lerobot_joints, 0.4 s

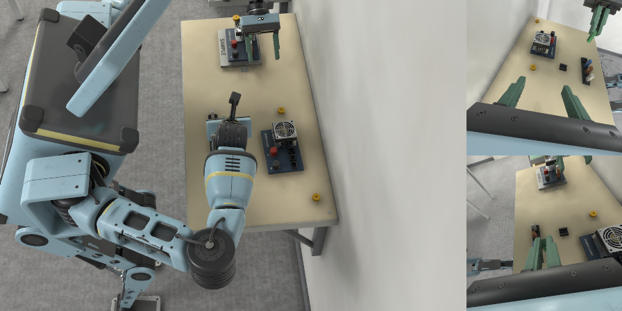R joints 123 37 -94 121 -80 36 -10, 409 37 127, -1 78 -63, 100 1 0, 9. L joints 110 65 -82 90 -42 69 -73, 533 273 119, 4 -81 -58, -100 -5 0, 68. Torso joints 386. Base. Camera 386 -881 1272, 2 57 -82, 100 -8 -3
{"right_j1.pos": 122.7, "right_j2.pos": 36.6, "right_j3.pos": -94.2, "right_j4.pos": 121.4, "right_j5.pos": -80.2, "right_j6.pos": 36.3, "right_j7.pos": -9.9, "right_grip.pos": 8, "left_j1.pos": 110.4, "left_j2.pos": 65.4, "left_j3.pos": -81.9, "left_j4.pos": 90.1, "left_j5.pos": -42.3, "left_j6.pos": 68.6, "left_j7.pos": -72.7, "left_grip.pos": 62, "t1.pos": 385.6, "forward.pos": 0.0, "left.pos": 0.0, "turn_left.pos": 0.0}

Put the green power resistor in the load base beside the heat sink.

{"right_j1.pos": 121.0, "right_j2.pos": 34.3, "right_j3.pos": -86.4, "right_j4.pos": 104.0, "right_j5.pos": -64.1, "right_j6.pos": 47.9, "right_j7.pos": -29.1, "right_grip.pos": 0, "left_j1.pos": 110.0, "left_j2.pos": 65.2, "left_j3.pos": -82.1, "left_j4.pos": 89.9, "left_j5.pos": -42.2, "left_j6.pos": 68.4, "left_j7.pos": -73.0, "left_grip.pos": 62, "t1.pos": 388.3, "forward.pos": 0.0, "left.pos": 0.1, "turn_left.pos": 0.0}
